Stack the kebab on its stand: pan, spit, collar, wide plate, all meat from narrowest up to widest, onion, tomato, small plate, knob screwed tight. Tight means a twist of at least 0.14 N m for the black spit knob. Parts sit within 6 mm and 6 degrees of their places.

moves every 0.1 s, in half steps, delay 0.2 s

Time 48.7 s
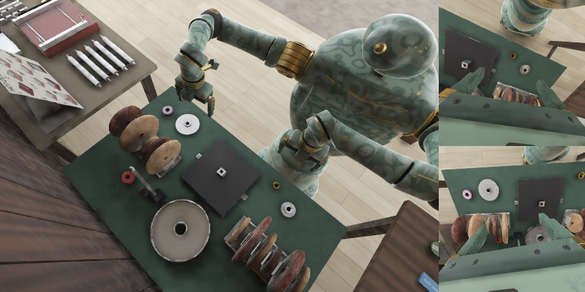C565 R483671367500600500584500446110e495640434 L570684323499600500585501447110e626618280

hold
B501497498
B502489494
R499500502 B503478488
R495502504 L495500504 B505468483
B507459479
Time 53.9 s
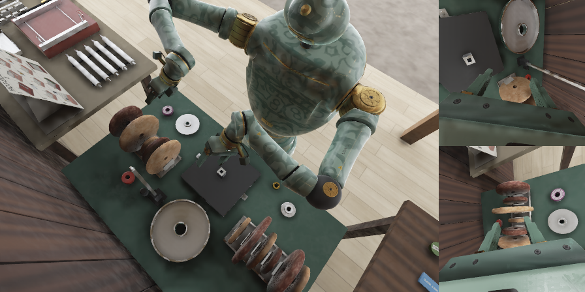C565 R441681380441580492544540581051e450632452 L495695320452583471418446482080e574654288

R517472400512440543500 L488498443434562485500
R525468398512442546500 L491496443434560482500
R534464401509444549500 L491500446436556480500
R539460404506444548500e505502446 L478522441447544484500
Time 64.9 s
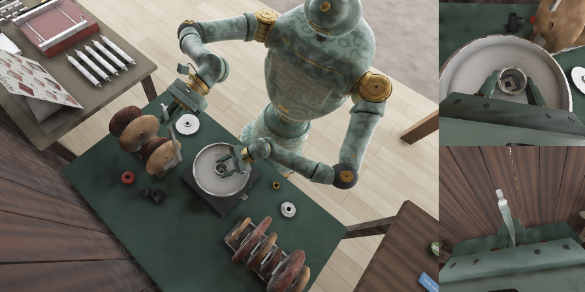C565 R462643332435526429426501568012e475652436 L507735331424562479473500596055e613692313

L503516500
L501510501
hold
hold
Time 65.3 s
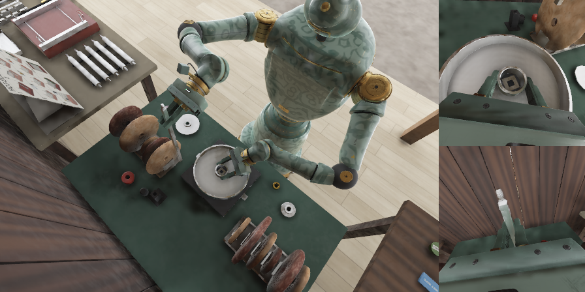C565 R462643332435526429426501568012e475652436 L507739330424562479473500596055e614693313

hold
hold
L501512501
L501528501
L501532501
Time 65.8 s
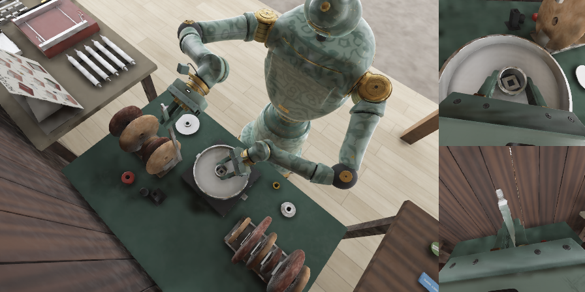C565 R462643332435526429426501568012e475652436 L507739330424562479473500596055e614694314

L503526500
L504520502
L503514503
hold
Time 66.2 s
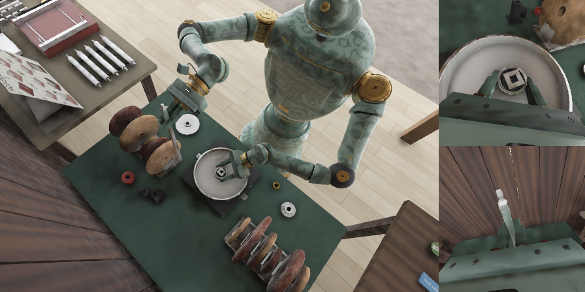C565 R462643332435526429426501568012e475652436 L507746329424562479473500596055e614697315

L501500501500500500519
hold
hold
hold
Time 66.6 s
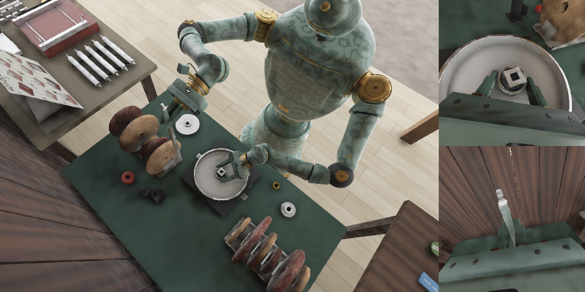C565 R462643333435526429426501568012e475652436 L507748330424562479473500596073e614698316

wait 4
L503500500
hold
hold
hold
R528504498 L520480507
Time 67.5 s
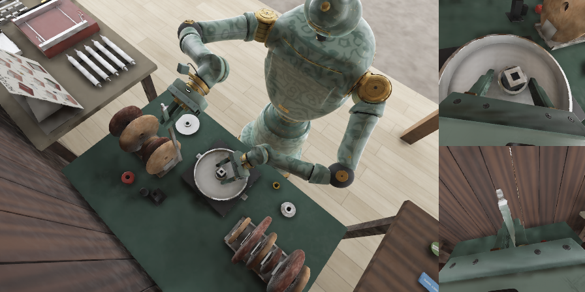C565 R462643333435526429426501568012e475652436 L507748330424562479473500596074e614698316

R555512495 L539458510500502500500
R580518492 L552444507500510503500
R588522493 L557440502500520503500
R590524491501500501500 L558438493498536504500
